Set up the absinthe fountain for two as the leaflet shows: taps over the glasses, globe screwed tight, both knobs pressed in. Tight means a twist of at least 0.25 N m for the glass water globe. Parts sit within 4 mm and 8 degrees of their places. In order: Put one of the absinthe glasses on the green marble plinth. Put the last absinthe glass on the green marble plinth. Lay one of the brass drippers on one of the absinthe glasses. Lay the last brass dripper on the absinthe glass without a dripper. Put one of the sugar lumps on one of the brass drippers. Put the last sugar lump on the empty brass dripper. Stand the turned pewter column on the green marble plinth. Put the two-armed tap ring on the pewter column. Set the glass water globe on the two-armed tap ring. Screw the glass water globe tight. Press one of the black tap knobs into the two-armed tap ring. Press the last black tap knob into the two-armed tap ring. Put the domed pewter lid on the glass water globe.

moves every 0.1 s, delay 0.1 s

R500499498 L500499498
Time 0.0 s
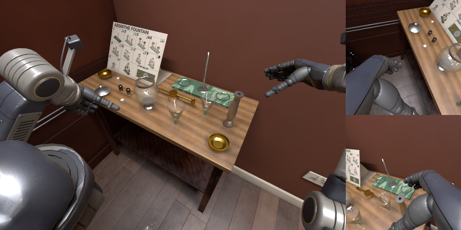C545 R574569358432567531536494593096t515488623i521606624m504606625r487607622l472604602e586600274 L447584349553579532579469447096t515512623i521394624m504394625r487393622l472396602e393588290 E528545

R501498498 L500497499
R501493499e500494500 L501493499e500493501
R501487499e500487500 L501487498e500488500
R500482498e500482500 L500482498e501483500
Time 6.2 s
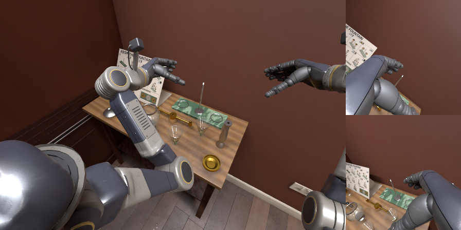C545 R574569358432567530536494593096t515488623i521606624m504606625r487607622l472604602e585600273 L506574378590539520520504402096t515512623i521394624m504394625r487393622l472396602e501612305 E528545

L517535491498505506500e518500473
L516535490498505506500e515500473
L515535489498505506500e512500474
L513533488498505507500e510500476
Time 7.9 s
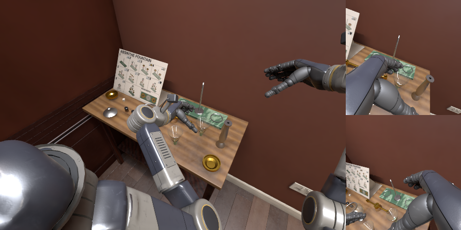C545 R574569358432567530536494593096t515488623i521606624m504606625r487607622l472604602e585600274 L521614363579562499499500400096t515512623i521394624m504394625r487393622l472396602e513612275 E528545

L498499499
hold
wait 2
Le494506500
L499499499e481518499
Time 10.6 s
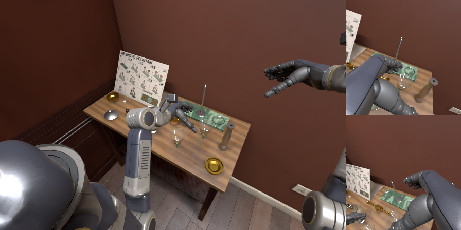C545 R574569358432566531536494593096t515488623i521606624m504606625r487607622l472604602e584600275 L520614364579562499499500400096t515512623i521394624m504394625r487393622l472396602e474634279 E528545

B520546495
B522550495
B523554495
B524558494
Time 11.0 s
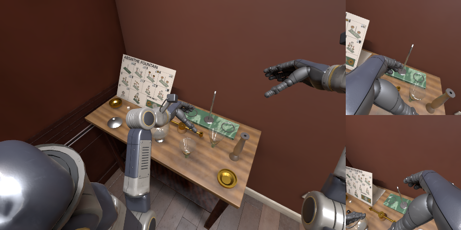C545 R574569358432567531536494593096t515488623i521606624m504606625r487607622l472604602e585600274 L520614364579562499499500400096t515512623i521394624m504394625r487393622l472396602e475634278 E528545

B526561494
B527563494
B527563494
B526563494
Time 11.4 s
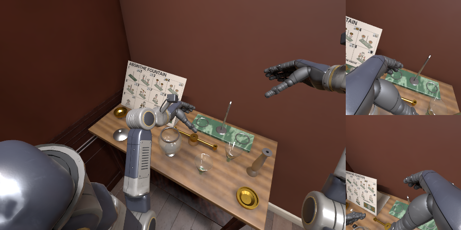C545 R574569358432567531536494593096t515488623i521606624m504606625r487607622l472604602e585600274 L521614363579562499499500400096t515512623i521394624m504394625r487393622l472396602e475634278 E528545

B526561494
B525559494
B524556494
B522552494
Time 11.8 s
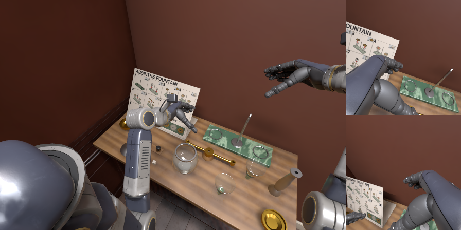C545 R574569358432567530536494593096t515488623i521606624m504606625r487607622l472604602e586600273 L521614363579562499499500400096t515512623i521394624m504394625r487393622l472396602e475634277 E528545

B520546495
B517540496
B514534497
B511528497
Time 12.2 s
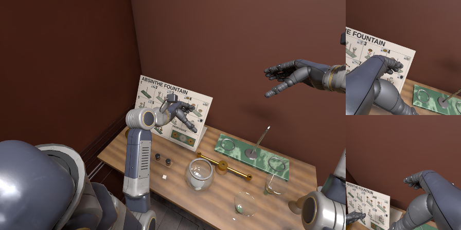C545 R574569357432567530536494593096t515488623i521606624m504606625r487607622l472604602e586600273 L521615363579561499499500400096t515512623i521394624m504394625r487393622l472396602e475634276 E528545

B509520498
B505512499
B502505500
hold
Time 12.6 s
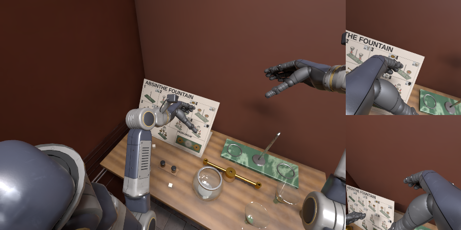C545 R574569357432567530536494593096t515488623i521606624m504606625r487607622l472604602e586600272 L521615363579561499499500400096t515512623i521394624m504394625r487393622l472396602e476634276 E528545

hold
hold
hold
hold
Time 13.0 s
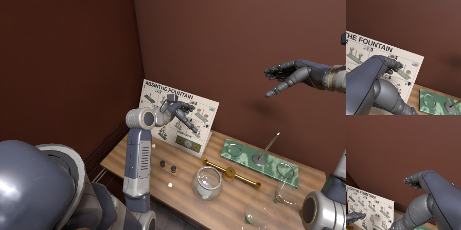C545 R574569358432567531536494593096t515488623i521606624m504606625r487607622l472604602e585600274 L520614363579562499499500400096t515512623i521394624m504394625r487393622l472396602e474634278 E528545

E491503
E467511
E436520
E412528
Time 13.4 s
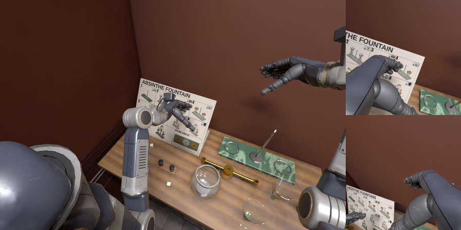C546 R568569361431567527532494595096t515488623i521606624m504606625r487607622l472604602e584600277 L515614364579562503503500400096t515512623i521394624m504394625r487393622l472396602e473634276 E525546

E407530
E425524
hold
hold
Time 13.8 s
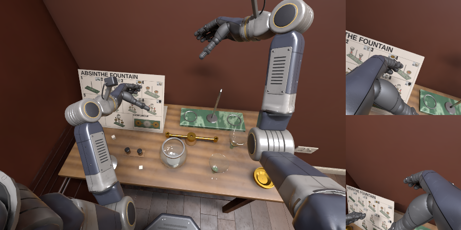C553 R518567379425567500495494600096t515488623i521606624m504606625r487607622l472604602e562598306 L467612362572562531540500408096t515512623i521394624m504394625r487393622l472396602e459632265 E504553

hold
hold
hold
hold
hold
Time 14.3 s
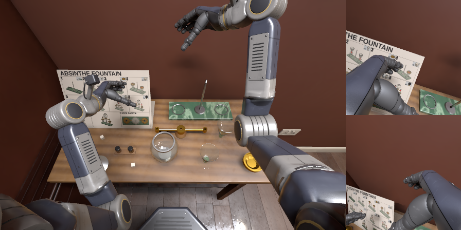C554 R508567380426567495488494599096t515488623i521606624m504606625r487607622l472604602e557598311 L458612360570562536546500411096t515512623i521394624m504394625r487393622l472396602e458632263 E500554

hold
Ri501500500r500495501
Rm501500500r500472499l501485506
Ri502500500m502500500r501440477l505454502
Rr502442452l507437477
Rr505467448l506454454
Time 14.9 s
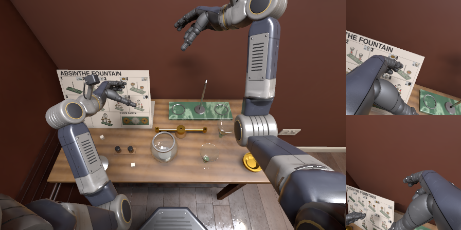C554 R508567380426567495488494599096t515488623i523605624m505606625r485558610l473571608e557598311 L458612360570562536546500411096t515512623i521394624m504394625r487393622l472396602e458632263 E500554

Rr502493468l504483460
Rr500500489l500499479
Rr500500497l501500496
Rl501500496
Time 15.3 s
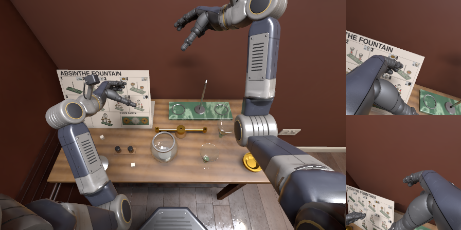C554 R508567380426567495488494599096t515488623i523606624m506606625r490540567l478539562e557598311 L458612360570562536546500411096t515512623i521394624m504394625r487393622l472396602e458632263 E500554

Rl501500498 Li501500500r500505501
Lm501500500r500528499l501515506
Rl500500499 Li502500500m502500500r501560478l505546502
Lr502558452l507563477
Lr504533448l506547454
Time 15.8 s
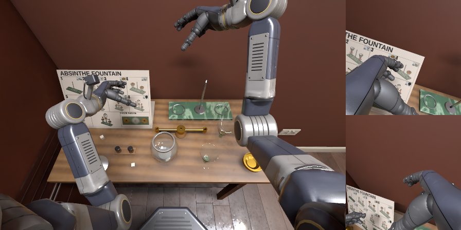C554 R508567380426567495488494599096t515488623i523606624m506606625r490540566l479539560e557598311 L458612360570562536546500411096t515512623i522395624m505394625r486427619l473415609e458632263 E500554

Lr502507467l504518458
Ll500500480
Lr500500498l501500496
R502502497500501500500t500501500i500496501 L504500497t500499500i500504501r500500499l500499497
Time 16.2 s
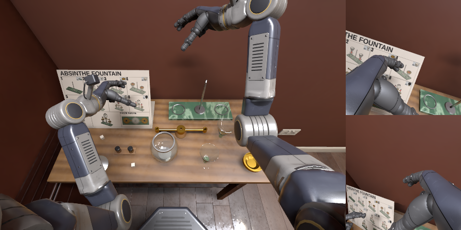C554 R508567380426567495488494599096t515488623i523606624m506606625r490540566l479539559e557598311 L458612360570562536546500411096t515512623i523394624m506394625r490459567l479462562e458632263 E500554

R507508493500505500500t500508502i500493502m500496500r500500499 L512501493500502500500t500492502i500507502m500504500r500500499l501500497
R514516488499509500500t500501501i501497501m500498500r500501500 L523503487500503501500t500499501i501503501m500502500l500499498
R521525482499513500500t500508502i500497501m500497500 L536504481500504502500t500492502i500503501m500503500
R526531478499516500500t500501500i500501500m500498500 L543505477500505502500t500499500i500499500m500502500
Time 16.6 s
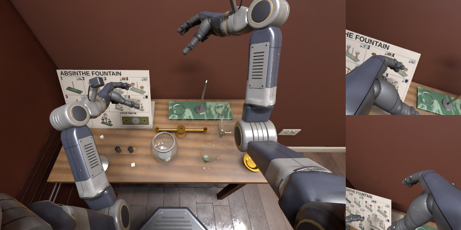C554 R511571378426567500496495600095t515492624i523600626m506604625r490540566l479539559e558603307 L464613357571562534544500410095t515508624i523400626m506396625r490460566l479461560e456632258 E500554

R527533477499517500500t500501500 L545506475499506501500t500499500
R526534477499517499500 L545507476499506501500
R526534478499517499500r500499500 L545506476500505501500
R525534479498517500500 L545504476500504501500
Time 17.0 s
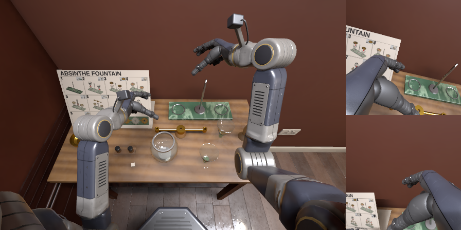C554 R523585369428567519522496598094t515493624i523601626m506602625r490541566l479539559e559619292 L483616347571564528536500407094t515507624i523399626m506398625r490460566l479461560e450634247 E500554

R526534478498517500500 L545503475499503501500
R526533478499518499500 L544504474499502501500
R526533478499518499500 L541510471
R525534478499517500500 L535518470500500501500
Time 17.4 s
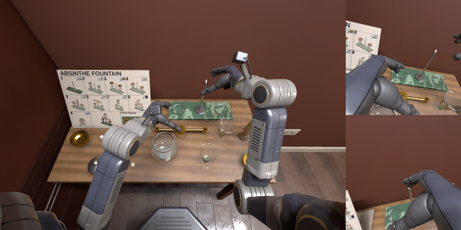C554 R535600360436567537547497588093t515493624i523601626m506602625r490540566l479539559e557630271 L503618336571566524532500405094t515507624i523399626m506398625r490460566l479461560e444633244 E500554

R524534479499517500500 L528527470
R524533479498517499500 L523534470499500501500
R524533479498517499500 L520538471499499502500
R525533479499518500500 L517535474
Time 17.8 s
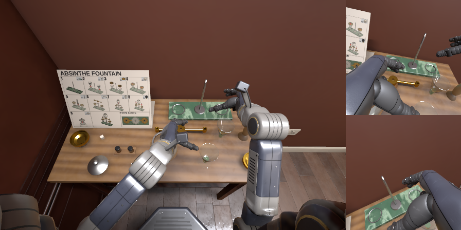C554 R546616352448569551569499572094t515493624i523601626m506602625r490540566l479539559e553634247 L516629323570567524532500405094t515507624i523399626m506398625r490460566l479461560e435632241 E500554

R525534479499518500500 L513527479499500501500
R525534479499517499500 L508517486
R525534479499517499500 L503508494
R522530481499516500500
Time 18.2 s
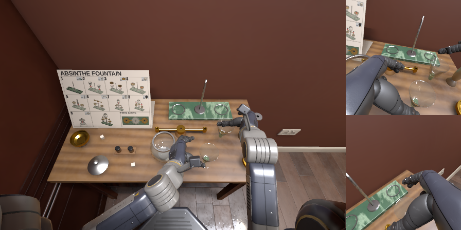C554 R558631343463570562586500551094t515493624i523601626m506602625r490540566l479539559e549631227 L522642314569569524533500406094t515507624i523399626m506398625r490460566l479461560e430631240 E500554

R517523485499513500500
R511515490499508500500
R505506495500504500500
hold
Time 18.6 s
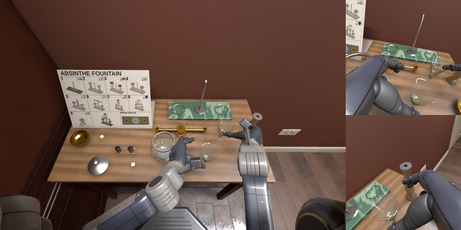C554 R567641337476570567594500534094t515493624i523601626m506602625r490540566l479539559e546627218 L522642314569569524533500406094t515507624i523399626m506398625r490460566l479461560e430631240 E500554

hold
R499500500
hold
R499501501
R498505505
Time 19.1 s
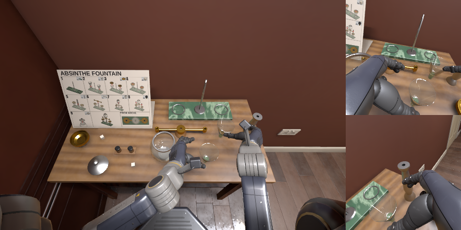C554 R567642337477570567594500533094t515493624i523601626m506602625r490540566l479539559e546627217 L522642314569569524533500406094t515507624i523399626m506398625r490460566l479461560e430631240 E500554

R495510510
R492517516499500499500
R491520520
R492518518
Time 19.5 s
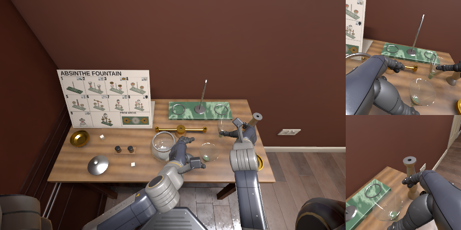C554 R564648343477571566594500533094t515493624i523601626m506602625r490540566l479539559e547629222 L522642314569569524533500406094t515507624i523399626m506398625r490460566l479461560e430631240 E500554

R494515514
R495514511
R496511510
R497507507
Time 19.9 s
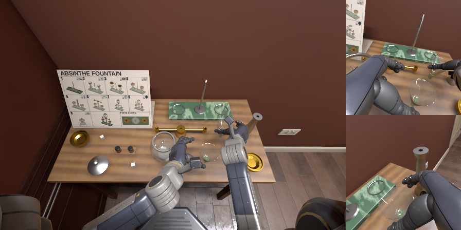C554 R562655349477571566594500533094t515493624i523601626m506602625r490540566l479539559e549631228 L522642314569569524533500406094t515507624i523399626m506398625r490460566l479461560e430631240 E500554

R498504504
hold
hold
Rt500503500m500497500
Rt500512500i500492499m500489500
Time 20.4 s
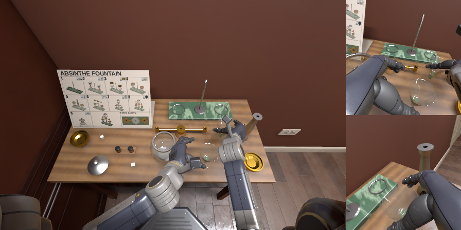C554 R561657351477571566594500533094t515493624i523601626m506602625r490540566l479539559e550632230 L522642314569569524533500406094t515507624i523399626m506398625r490460566l479461560e430631240 E500554

Rt500513500i500491500m500488500
R499500499t500512500i500491499m501488500
Rt500512500i500490500m501488500
Rt500503500i501500500m501500500
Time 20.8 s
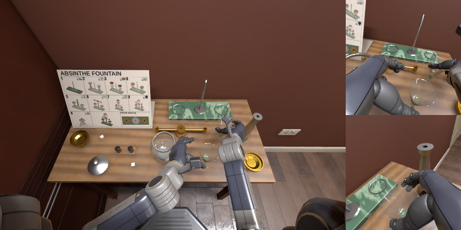C554 R561657351477571566594500533070t515505624i523592625m506588625r490540566l479539559e550632230 L522642314569569524533500406094t515507624i523399626m506398625r490460566l479461560e430631240 E500554

Rt500507501i500499501m500501500r500501498l500501499
R500499499t501512500i499498501m499499500r500500497l501500497
Ri499494501m499496500r500500497l501500497
Ri499493500m500495499r500500497l501501497
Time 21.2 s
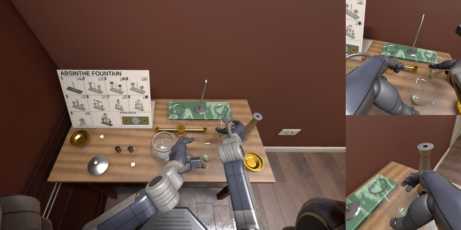C554 R561657351477571566594500533069t515507625i524594626m506588626r490540564l479539557e550632230 L522642314569569524533500406094t515507624i523399626m506398625r490460566l479461560e430631240 E500554

Rt501510499i500492500r500500497l501500497
Rr500500497l500500498
Rt501512500r500500497l500500498
hold
Ri499495501r500501497l500501498
hold
R500498498
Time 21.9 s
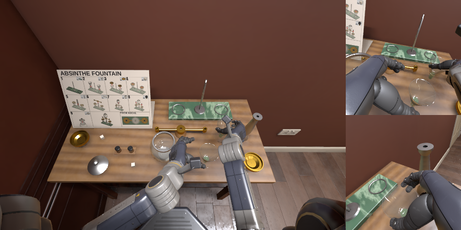C554 R561657351477571566594500533068t515507625i524592625m506587625r491540559l479540553e550632230 L522642314569569524533500406094t515507624i523399626m506398625r490460566l479461560e430631240 E500554

Ri500493501r499501499l500501499
hold
hold
R499490499r500501499l500501499
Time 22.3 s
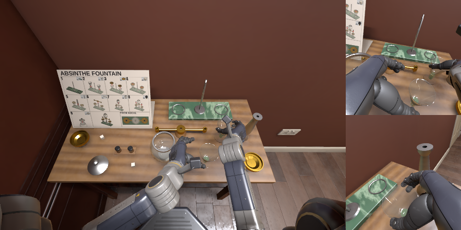C554 R561657351477571566594500533068t515507625i524593626m506587625r490541557l478541551e549631230 L522642314569569524533500406094t515507624i523399626m506398625r490460566l479461560e430631240 E500554

R499481501
R500475514
R500473529
R501477541
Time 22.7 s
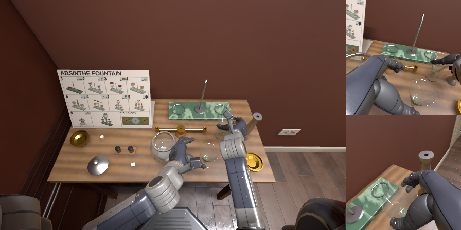C554 R561650354477571566594500533068t515507625i524592626m506587625r490542556l478542551e551632234 L522642314569569524533500406094t515507624i523399626m506398625r490460566l479461560e430631240 E500554

R503484547
R507491550
R510496549
R513501545
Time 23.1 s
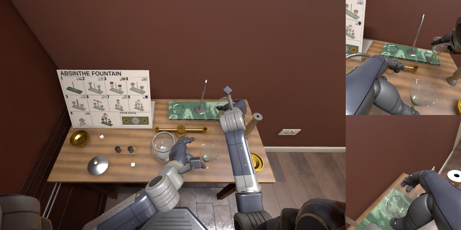C554 R563643374477571566594500533068t515507625i524592626m506587625r490542556l478542551e556633257 L522642314569569524533500406094t515507624i523399626m506398625r490460566l479461560e430631239 E500554

R515505538
R511509522
R504511506
R500507498
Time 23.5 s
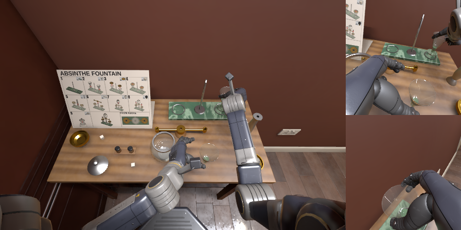C554 R569646391477571566594500533068t515507625i524592626m506587625r490542556l478542551e559629271 L522642314569569524533500406094t515507624i523399626m506398625r490460566l479461560e430631239 E500554

Rt502511499i499493500m500496500r500501500
hold
R500500499
hold
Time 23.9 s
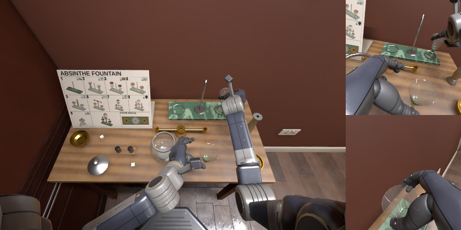C554 R569648391477571566594500533068t515507624i524592625m506587625r490543556l478542551e558630271 L522642314569569524533500406094t515507624i523399626m506398625r490460566l479461560e430631240 E500554

R500502500501500501500
R500505501502500501500
R500508500
R499509499501500500500
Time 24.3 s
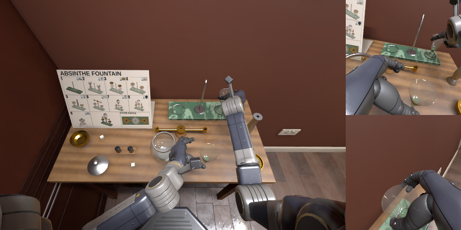C554 R569649391476570567594500533068t515507624i523592625m506587625r490543556l478542551e558630270 L522642314569569524533500406094t515507624i523399626m506398625r490460566l479461560e430631239 E500554

R499507499
R500505499
hold
hold
